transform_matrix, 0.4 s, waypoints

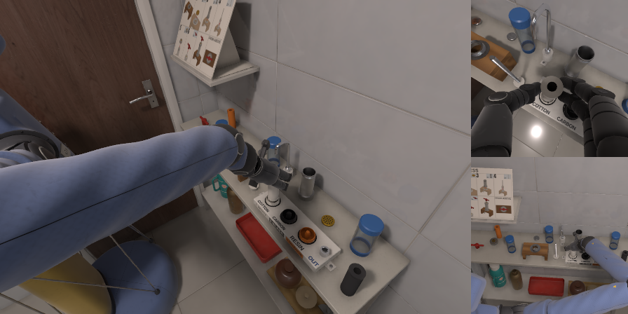R 632 -548 147, 58 16 -80, 29 -96 2, 28, tips 0 -24 176, 15 26 178, -15 27 178. Base. Camera 227 -919 716, 45 62 -65, 76 -65 -9
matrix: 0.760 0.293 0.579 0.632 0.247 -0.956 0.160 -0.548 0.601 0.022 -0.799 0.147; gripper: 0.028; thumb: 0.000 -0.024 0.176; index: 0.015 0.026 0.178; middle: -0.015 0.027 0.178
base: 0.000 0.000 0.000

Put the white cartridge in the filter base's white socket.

matrix: 0.762 0.292 0.578 0.630 0.247 -0.956 0.157 -0.548 0.598 0.023 -0.801 0.128; gripper: 0.013; thumb: 0.000 -0.011 0.171; index: 0.015 0.016 0.175; middle: -0.015 0.015 0.175
